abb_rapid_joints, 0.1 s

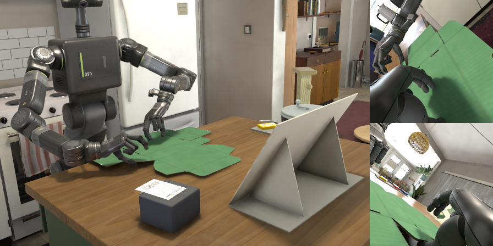R joints 40 32 -37 57 140 -52 -99, 598 -162 44, 40 68 -61, 30 53 79, 55, tips 15 12 125, 24 81 125, 6 81 125, -10 40 66, -22 39 60. L joints 57 33 -67 99 74 -58 -32, 456 28 35, 17 -2 -99, -9 100 -4, 55, tips 15 -12 125, 23 -82 125, 6 -82 125, -10 -40 66, -21 -39 60. Torso joints 379. Base. Camera 1648 -891 521, -71 64 -28, 68 73 -4
T_ROB_R: MoveAbsJ [39.6,31.9,-36.6,57.2,140.2,-52.3,-99.3], vmax, fine, tool0;
T_ROB_R: g_MoveTo 54.8;
T_ROB_R: Set_thumb [15.2,11.6,124.9];
T_ROB_R: Set_index [23.5,81.4,125.4];
T_ROB_R: Set_middle [6.0,81.4,124.8];
T_ROB_R: Set_ring [-9.8,40.0,65.9];
T_ROB_R: Set_little [-21.6,39.2,59.6];
T_ROB_L: MoveAbsJ [57.3,32.9,-67.0,98.8,74.2,-58.3,-31.6], vmax, fine, tool0;
T_ROB_L: g_MoveTo 54.9;
T_ROB_L: Set_thumb [14.9,-11.9,125.0];
T_ROB_L: Set_index [23.5,-81.8,125.4];
T_ROB_L: Set_middle [5.8,-81.8,124.8];
T_ROB_L: Set_ring [-10.0,-40.2,65.9];
T_ROB_L: Set_little [-21.4,-39.1,59.5];
Set_torso [379.4];
Set_base [0.0,0.0,0.0];

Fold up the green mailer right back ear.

T_ROB_R: MoveAbsJ [39.5,32.0,-36.6,57.4,140.2,-52.2,-99.2], vmax, fine, tool0;
T_ROB_R: g_MoveTo 54.2;
T_ROB_R: Set_thumb [15.5,12.4,125.0];
T_ROB_R: Set_index [23.2,82.1,125.0];
T_ROB_R: Set_middle [5.9,81.6,124.8];
T_ROB_R: Set_ring [-9.9,40.1,65.7];
T_ROB_R: Set_little [-21.4,39.2,59.7];
T_ROB_L: MoveAbsJ [57.7,31.0,-66.4,91.4,77.0,-57.6,-38.1], vmax, fine, tool0;
T_ROB_L: g_MoveTo 54.8;
T_ROB_L: Set_thumb [14.9,-11.9,124.0];
T_ROB_L: Set_index [23.2,-82.0,125.1];
T_ROB_L: Set_middle [5.8,-82.0,124.8];
T_ROB_L: Set_little [-21.1,-39.1,59.7];
Set_base [-0.2,-0.2,0.0];
